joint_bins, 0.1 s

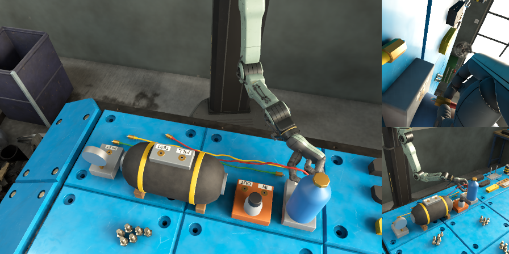R joints -7 14 100 24 -43 -100, 775 119 884, 91 -25 -34, 26 96 1, 3, tips 23 40 129, 24 71 131, 8 54 75, -14 52 67. Torso joints 545. Base. Camera 1201 -238 1790, -60 -1 -80, 2 100 -3

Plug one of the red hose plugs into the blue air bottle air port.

129 126 125 136 136 123 0 128 128 128 128 128 128 128 128 128 128 128 128 128 128 128 128
